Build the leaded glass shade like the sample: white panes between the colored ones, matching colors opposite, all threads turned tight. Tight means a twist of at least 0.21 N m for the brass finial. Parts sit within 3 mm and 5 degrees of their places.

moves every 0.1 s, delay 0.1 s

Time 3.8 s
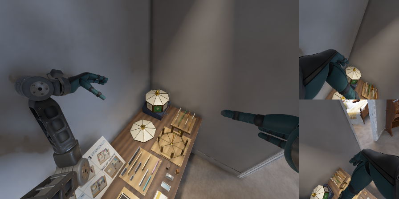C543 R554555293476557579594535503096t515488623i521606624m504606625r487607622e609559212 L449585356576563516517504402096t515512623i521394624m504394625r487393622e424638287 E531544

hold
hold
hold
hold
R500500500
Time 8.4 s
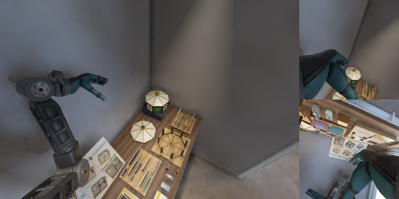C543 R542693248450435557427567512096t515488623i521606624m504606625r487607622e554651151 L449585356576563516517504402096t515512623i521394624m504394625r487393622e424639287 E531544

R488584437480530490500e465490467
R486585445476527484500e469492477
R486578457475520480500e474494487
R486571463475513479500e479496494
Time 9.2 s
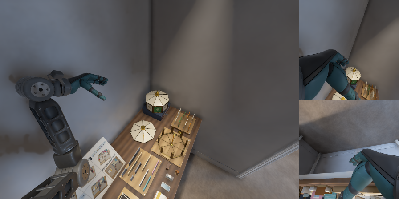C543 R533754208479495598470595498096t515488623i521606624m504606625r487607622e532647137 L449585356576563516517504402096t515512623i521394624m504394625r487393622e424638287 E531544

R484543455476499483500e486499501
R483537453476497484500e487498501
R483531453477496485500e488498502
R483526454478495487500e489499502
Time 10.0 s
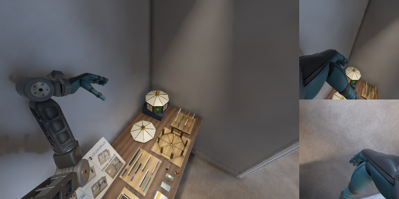C543 R520784171483560578514580442096t515488623i521606624m504606625r487607622e522646138 L449585356576563516517504402096t515512623i521394624m504394625r487393622e424638287 E531544

R487507461483493492500
R487504464484493493500
R487502467485493495500e492499503
R489500469487493496500e492499503
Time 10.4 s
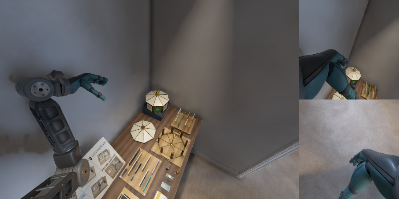C543 R515788154484578560528562427096t515488623i521606624m504606625r487607622e519645138 L449585356576563516517504402096t515512623i521394624m504394625r487393622e424638287 E531544

R490499474489494496500e493499503
R492498477490495496500
R493498480491496497500
R494498484492496498500
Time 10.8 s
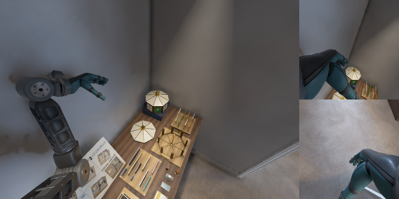C543 R511788142484588545538547421096t515488623i521606624m504606625r487607622e516645139 L449585356576563516517504402096t515512623i521394624m504394625r487393622e424638287 E531544

R495498487494497499500
R497498491496498499500
R498499494497499499500
R499500498
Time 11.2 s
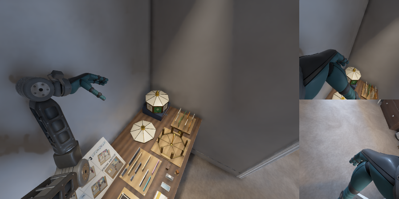C543 R509787136484592536543539419096t515488623i521606624m504606625r487607622e515645139 L449585356576563516517504402096t515512623i521394624m504394625r487393622e424638287 E531544

hold
hold
hold
L501500500
L504501500501502501500
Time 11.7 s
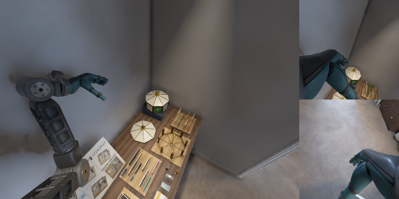C543 R509787135485593534543538418096t515488623i521606624m504606625r487607622e514645140 L449585356576563516517504402096t515512623i521394624m504394625r487393622e424638287 E531544

L510501500503504502500
L518502499506507503500e497503495
L527503498508510504500e495505493
L535505496510513505500e494506492
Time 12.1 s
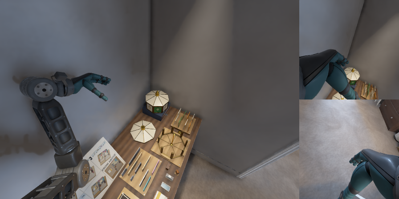C543 R509787135485593535543538418096t515488623i521606624m504606625r487607622e514645140 L453586356575564514512508401096t515512623i521394624m504394625r487393622e424639286 E531544

L543508494512516504500e495507490
L550510490514519504500e493508487
L556514484515521503500e492508485
L561517478515523502500e491509484
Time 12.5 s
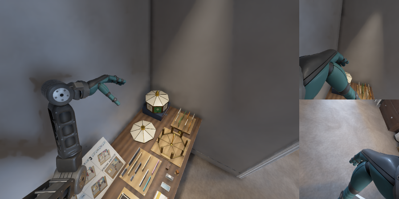C543 R509787135485593534543538418096t515488623i521606624m504606625r487607622e514645140 L470589354573567509490524404096t515512623i521394624m504394625r487393622e421642282 E531544

L565521470515524499500e491510482
L566523462515525496500e490510480
L566526454514525493500e488510477
L564528446512524491500e487509476
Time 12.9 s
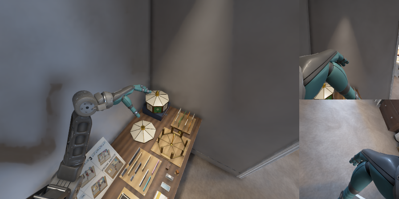C543 R509787135485593534543538418096t515488623i521606624m504606625r487607622e514645140 L496596342575567499460544419096t515512623i521394624m504394625r487393622e417645275 E531544

L560530439509523488500e486508474
L554530434506520485500e486508472
L547529431502516483500e484507471
L539528430499512482500e483506470
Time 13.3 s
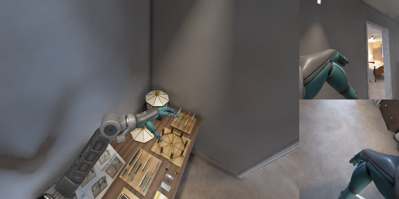C543 R509787135485593535543538418096t515488623i521606624m504606625r487607622e515645140 L521608318581556484446561442096t515512623i521394624m504394625r487393622e412649265 E531544

L531528432495508482500e483504470
L525529438491503483500e485503471
L520531448488498486500e487502473
L515537458486493491500e489501475
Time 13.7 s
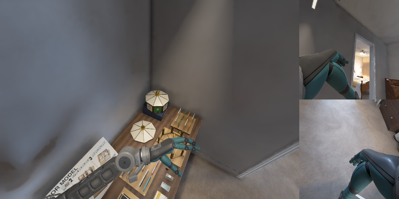C543 R509787135485593534543538418096t515488623i521606624m504606625r487607622e514645140 L535618290590534472456570444096t515512623i521394624m504394625r487393622e406650253 E531544

L512545465485490497500e490499476
L509554465484489504500e491499477
L505562463484489511500e491498478
L500565458484490516500e490497480
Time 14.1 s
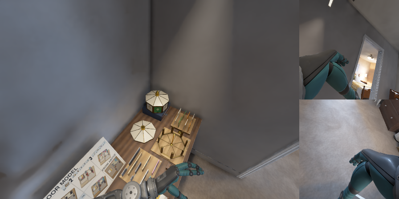C543 R509787135485593535543538418096t515488623i521606624m504606625r487607622e514645140 L541636275595523477468559426096t515512623i521394624m504394625r487393622e402651242 E531544

L496569453485493521500e490496483
L492567448487496523500e491496485
L488563446489500523500e492496487
L484555445490502522500e493496489
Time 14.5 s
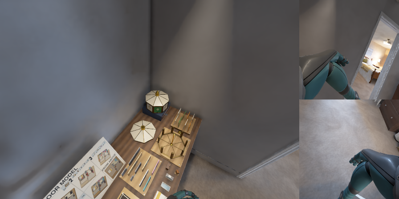C543 R509787135485593535543538418096t515488623i521606624m504606625r487607622e514645140 L540664256588543481465533412096t515512623i521394624m504394625r487393622e399649234 E531544

L483547447492504521500e494496491
L483538451493505519500e495497492
L484529459494506515500e496497493
L486522468495505511500
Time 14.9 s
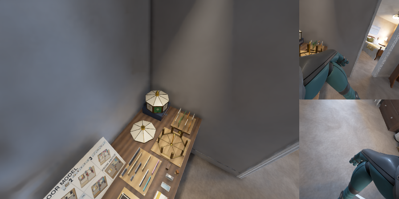C543 R509787135485593535543538418096t515488623i521606624m504606625r487607622e514645140 L533685234572563471455510411096t515512623i521394624m504394625r487393622e396648229 E531544

L490514479497503508500
L495507489499502504500
L499501496
hold
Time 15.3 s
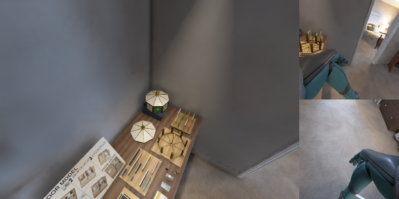C543 R509787135485593535543538418096t515488623i521606624m504606625r487607622e514645140 L528691224562569464450500413096t515512623i521394624m504394625r487393622e395647227 E531544

hold
hold
B501500501
B503500504
B507500510
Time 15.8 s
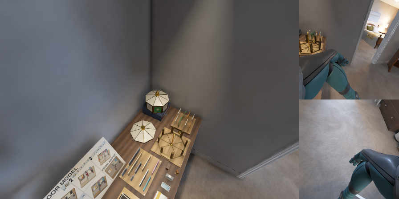C543 R509787135485593535543538418096t515488623i521606624m504606625r487607622e514645140 L528691223562569464450500414096t515512623i521394624m504394625r487393622e395647228 E531544

B511500516
B516500521
B520499526
B524499532
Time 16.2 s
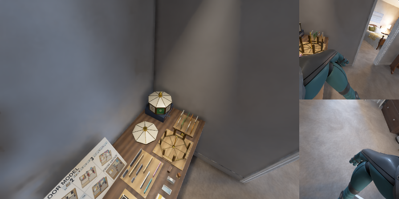C543 R509787135485593535543538418096t515488623i521606624m504606625r487607622e514645140 L528691223562569464450500414096t515512623i521394624m504394625r487393622e395647228 E531544

B529499538
B534497543
B538495547
B542494551
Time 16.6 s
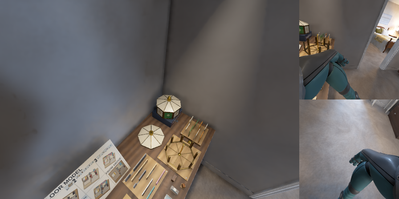C543 R508787135485593535543538418096t515488623i521606624m504606625r487607622e515645140 L528691223562569464450500414096t515512623i521394624m504394625r487393622e395647228 E531544

B547492556
B551489560
B555485564
B558482567
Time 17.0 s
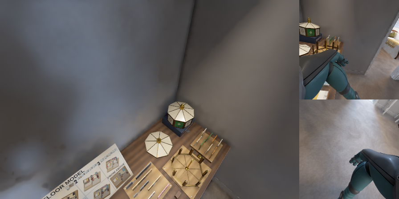C543 R509787135485593535543538418096t515488623i521606624m504606625r487607622e514645140 L528691223562569464450500414096t515512623i521394624m504394625r487393622e395647228 E531544

B561478570
B563474572
B565469575
B566464577
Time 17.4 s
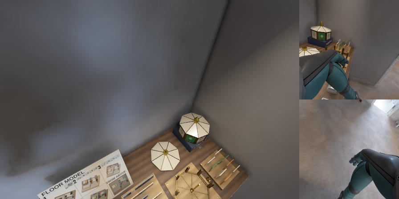C543 R509787135485593535543538418096t515488623i521606624m504606625r487607622e514645140 L528691223562569464450500414096t515512623i521394624m504394625r487393622e395647228 E531544

B566460578
B565456579
B563451579
B560447580
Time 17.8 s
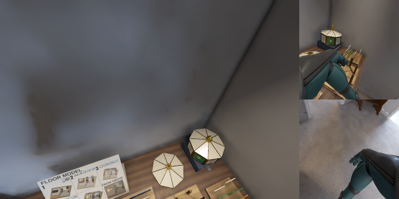C543 R509787135485593535543538418096t515488623i521606624m504606625r487607622e514645140 L528691223562569464450500414096t515512623i521394624m504394625r487393622e395647228 E531544

B557445579
B553443579
B548440578
B543439576
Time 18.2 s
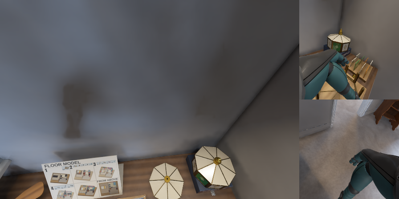C543 R509787135485593535543538418096t515488623i521606624m504606625r487607622e514645140 L528691224562569464450500414096t515512623i521394624m504394625r487393622e395647228 E531544

B539440574
B534441572
B529443570
B524445567
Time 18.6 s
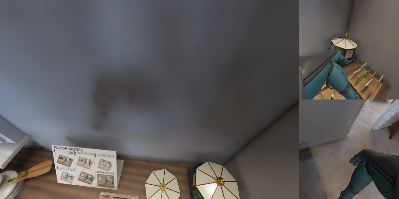C543 R509787135485593535543538418096t515488623i521606624m504606625r487607622e514645140 L528691224562569464450500414096t515512623i521394624m504394625r487393622e395647228 E531544

B520448563
B516451559
B513455555
B510459551
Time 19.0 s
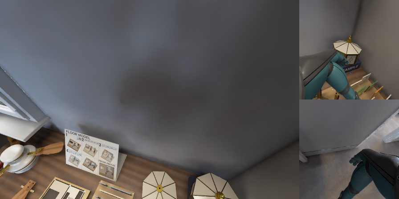C543 R509787135485593535543538418096t515488623i521606624m504606625r487607622e514645140 L528691223562569464450500414096t515512623i521394624m504394625r487393622e395647228 E531544

B507463547
B505468542
B504472537
B502476531
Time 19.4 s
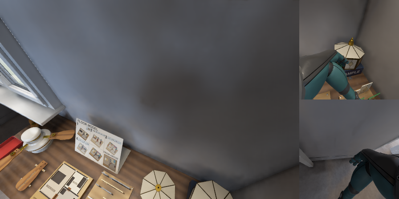C543 R509787135485593534543538418096t515488623i521606624m504606625r487607622e514645140 L528691223562569464450500414096t515512623i521394624m504394625r487393622e395647228 E531544

B501481526
B501485520
B500489515
B500493509
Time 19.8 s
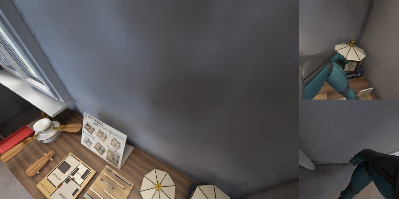C543 R509787135485593534543538418096t515488623i521606624m504606625r487607622e514645140 L528691223562569464450500414096t515512623i521394624m504394625r487393622e395647228 E531544

hold
hold
hold
hold
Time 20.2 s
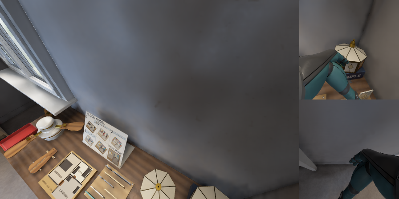C543 R509787135485593535543538418096t515488623i521606624m504606625r487607622e514645140 L528691223562569464450500414096t515512623i521394624m504394625r487393622e395647228 E531544

hold
hold
hold
E490507
E465523
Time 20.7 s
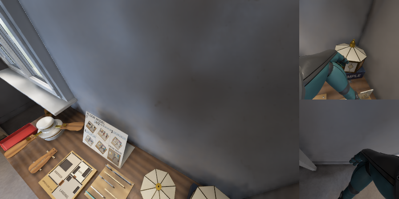C543 R509787135485593535543538418096t515488623i521606624m504606625r487607622e514645140 L528691223562569464450500414096t515512623i521394624m504394625r487393622e395647228 E531544

E431545
E400566
E383577
E386575
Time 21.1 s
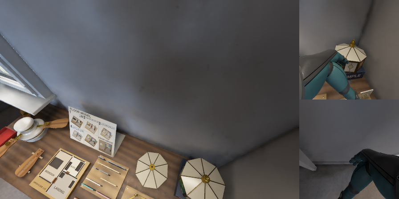C551 R529784141478593531560538429096t515488623i521606624m504606625r487607622e533642147 L529689231569569478469500405096t515512623i521394624m504394625r487393622e398645207 E519552

E409560
hold
hold
hold
